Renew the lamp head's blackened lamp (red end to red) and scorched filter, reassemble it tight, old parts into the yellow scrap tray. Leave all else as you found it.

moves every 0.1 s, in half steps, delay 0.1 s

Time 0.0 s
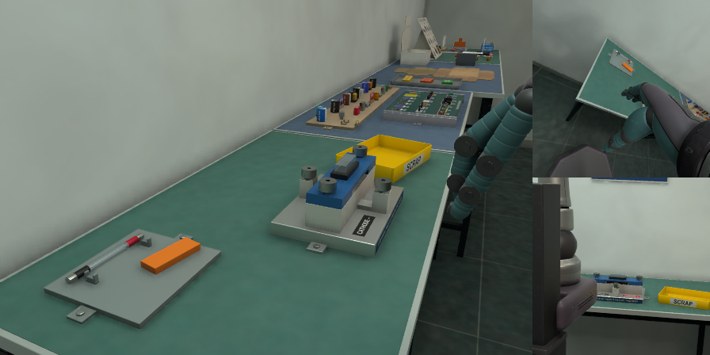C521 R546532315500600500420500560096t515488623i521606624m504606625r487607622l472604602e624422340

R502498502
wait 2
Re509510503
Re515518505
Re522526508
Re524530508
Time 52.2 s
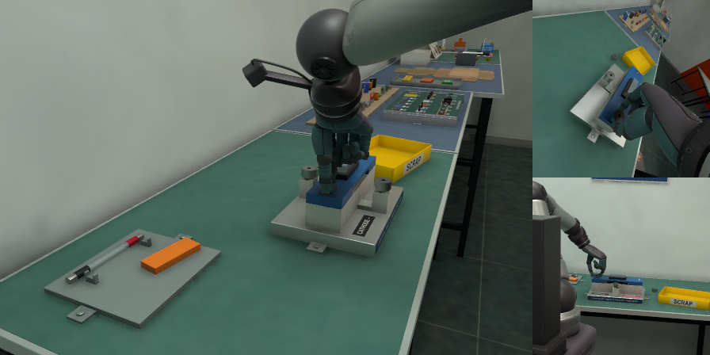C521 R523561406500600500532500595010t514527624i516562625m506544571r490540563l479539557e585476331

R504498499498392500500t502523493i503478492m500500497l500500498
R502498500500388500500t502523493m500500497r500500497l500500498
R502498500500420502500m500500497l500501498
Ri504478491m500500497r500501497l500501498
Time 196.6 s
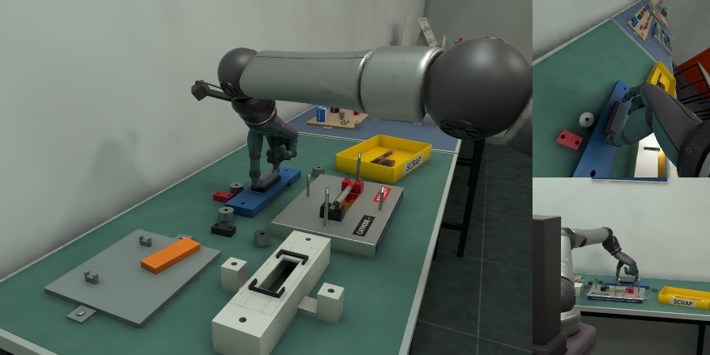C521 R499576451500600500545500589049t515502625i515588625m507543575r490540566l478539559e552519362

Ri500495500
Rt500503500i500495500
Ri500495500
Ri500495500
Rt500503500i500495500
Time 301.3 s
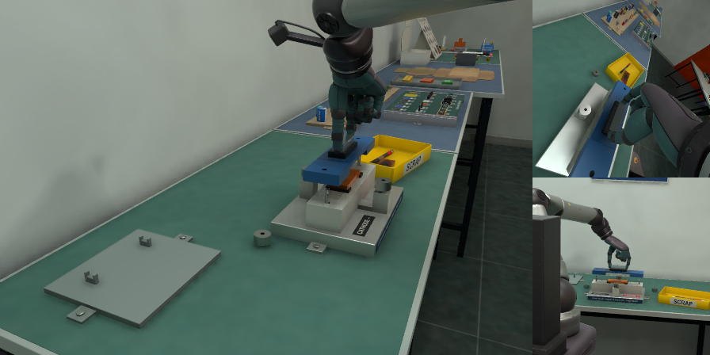C521 R533552427500600500544500590039t515508625i515580625m506545563r490543556l478542551e576482332

hold
hold
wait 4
R500498502
R500502502
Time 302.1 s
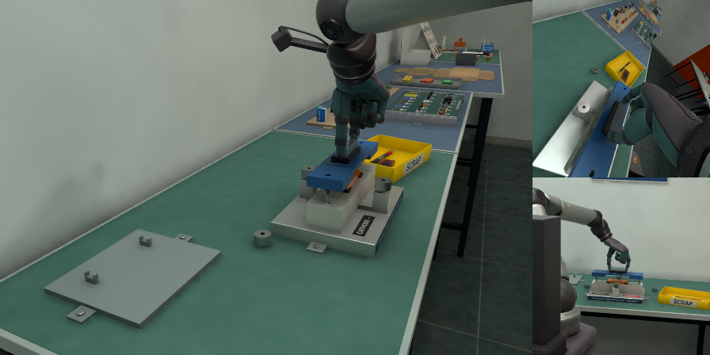C521 R533553427500600500544500590039t515508625i515580625m506545563r490543556l478542551e576483332

R502506502
R502510500
R504512499
R502512500
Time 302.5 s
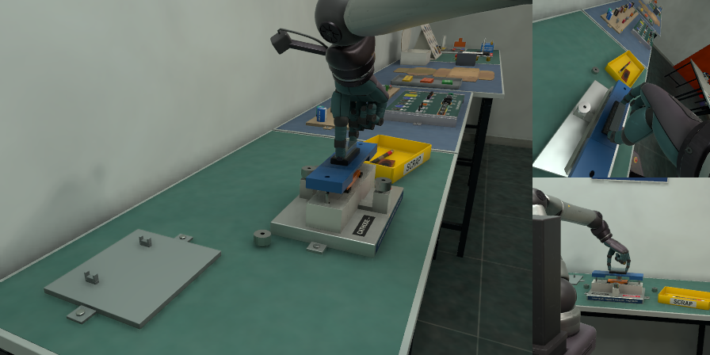C521 R533554427500600500544500590039t515508625i515580625m506545563r490543556l478542551e575483332

R502512500
R502512502
R504512501
R504512501
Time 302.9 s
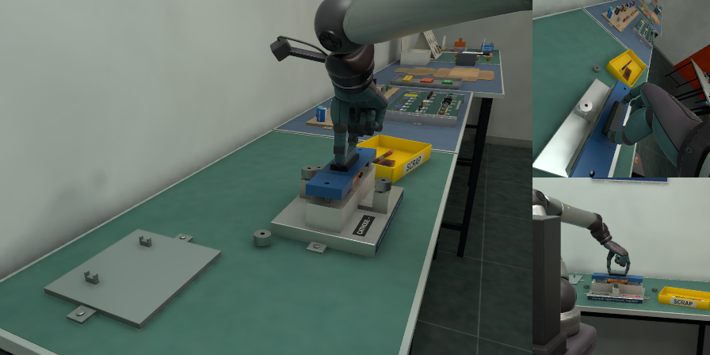C521 R533557427500600500544500590039t515508625i515580625m506545563r490543556l478542551e574484332

R502512500
R502512500
R502510500
R504506501
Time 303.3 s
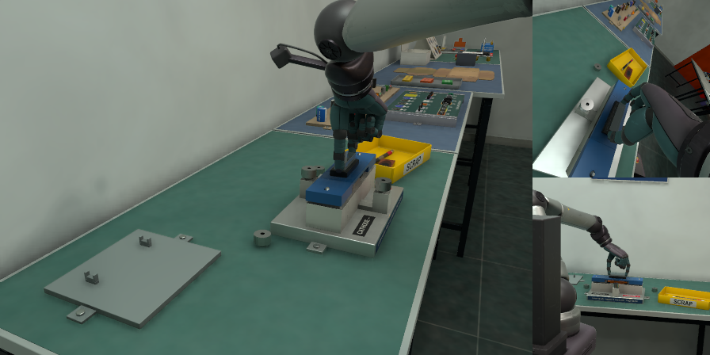C521 R533559427500600500544500590039t515508625i515580625m506545563r490543556l478542551e574484332

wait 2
Rt501524497i503475495
Rt500512500i501488499
R502496500t500499500i500501500
R502484500t500498500i500503500
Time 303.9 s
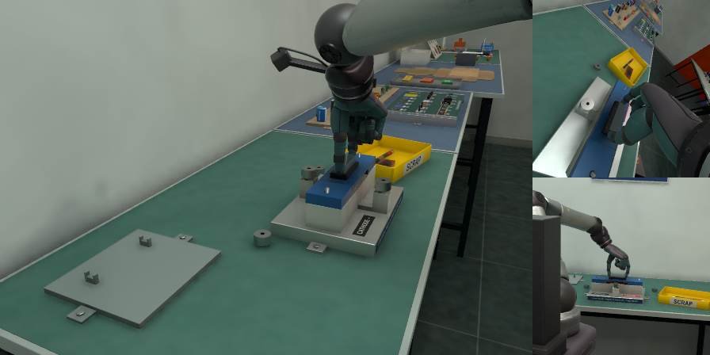C521 R533560427500600500544500590040t515507625i515581625m506545563r490543556l478542551e573485332

R502474500t500496500i500505500
R504474501t500491500i500512500m500499503r500498502l500499502
Rt500492500i500510500m500499507r500499504l500499503
Rt500498500i500506500m500498507r500498507l501498506
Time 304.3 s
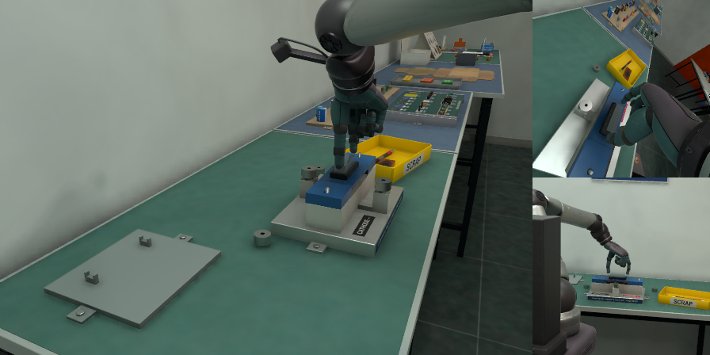C521 R533557427500600500544500590051t515501625i515590626m506544564r490542557l478541552e575484332

Rm500499507r500499506l501499504
R502498500m500500505r500500504
R500496498500498500500t500503500i500495500m500501504r500499504l501499504
R493484493500488500500t500510500i500489500
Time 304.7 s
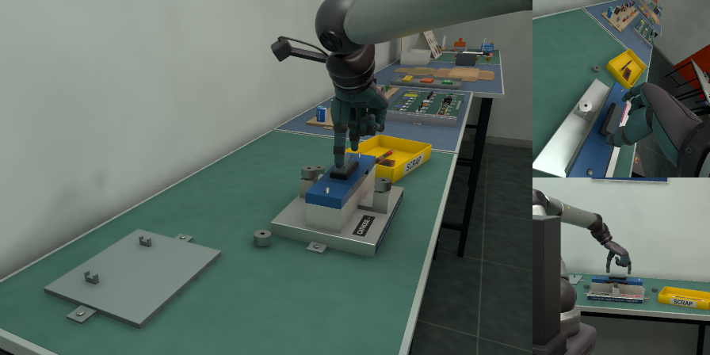C521 R533556427500600500544500590051t515501625i515592626m506543573r490541564l479540557e575483332

R481472485500474500500
R464470470500450500500t500509500i500497500l500500501
R448478459500430500500t500501500i500497500
R436492451500416500500t500501500
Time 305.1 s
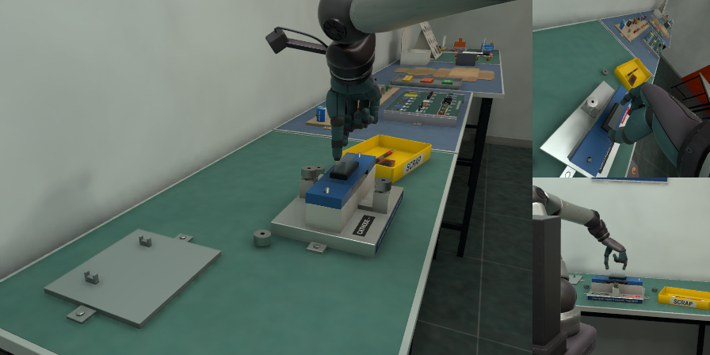C521 R527552423500600500519500598037t515511625i515583626m506544574r490540566l479539560e581479330

R434502447500412502500t500502500i500497500
R434510447500412502500t500502500
R434516447500412502500t500499500i500499500
R434526449500412500500t501505499i501492499m500500499r500500499l500500499
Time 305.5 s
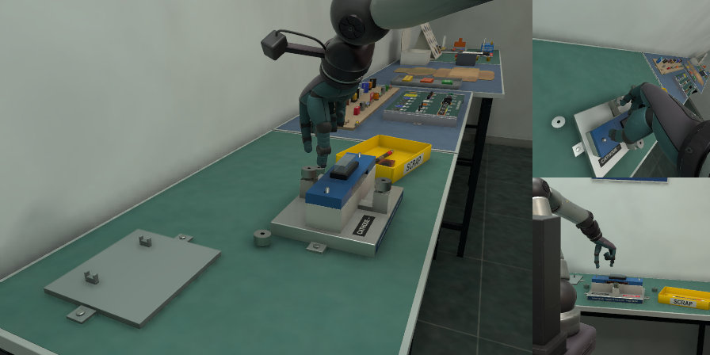C521 R515554414500600500466500594035t515512625i515581626m506544574r490540566l479539560e590472334

R434534449498414500500t500501500i500499500m500500501r500501500l500501500
R437546453498418502500t501509499i501492499m500500499r500500499l500500499
R441556454498422502500t500499500i500504500m500500501r500500501l500500501
R450572462500432502500
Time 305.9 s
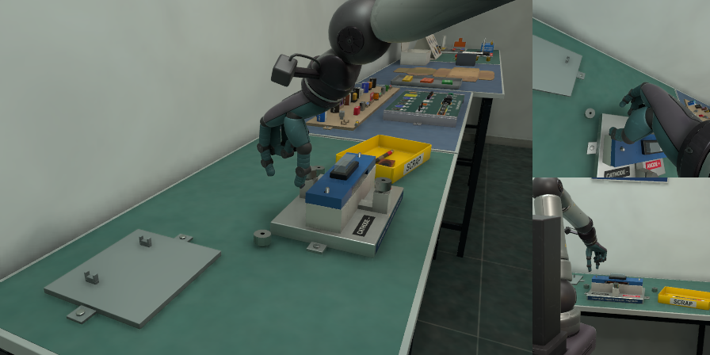C521 R503561405501600500425501566026t516517624i516575625m506544574r490540565l479539559e592471345

R462580468500446502500
R476574482498466502500
R490556490498482502500
R500532498l500500499
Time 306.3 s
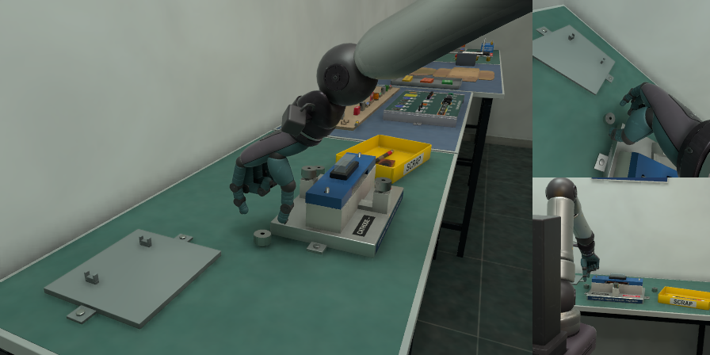C521 R497573401500600501411500545033t515514624i515580625m506544575r490540566l478539560e589473354

hold
hold
hold
hold
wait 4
